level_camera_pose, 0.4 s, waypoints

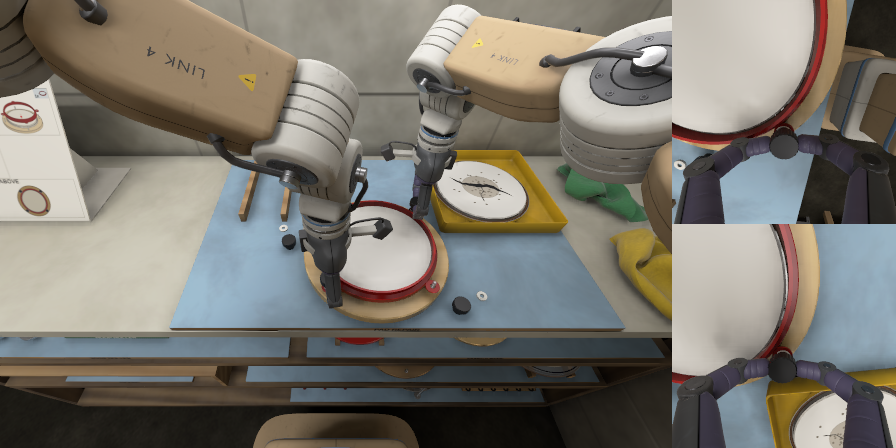R 164 420 415, -1 100 0, 16 0 99, 21, tips 0 -21 130, 0 17 130. L -12 420 239, 0 100 0, 18 0 -98, 21, tips 0 20 130, 0 -19 130. Base. Head 0 49. Camera 484, 0 75 66, 100 0 0
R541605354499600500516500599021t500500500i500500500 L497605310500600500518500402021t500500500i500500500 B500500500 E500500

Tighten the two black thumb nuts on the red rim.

R541605354499600500462500592031t500496500i500504500 L497605310500600500566500425030t500504500i500496500 B500499500 E501500
